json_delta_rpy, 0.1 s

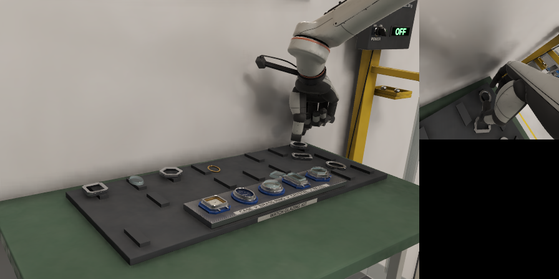R 743 212 40, 0 0 -100, 77 -63 0, 27, tips 23 33 155, 23 100 156, 9 61 105, -14 57 94, -30 56 84. Base. Camera -233 758 370, 91 -28 -30, -28 -96 5

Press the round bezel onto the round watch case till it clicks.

{"arm": {"position": {"x": 0.2, "y": 0.1, "z": -4.6}}}
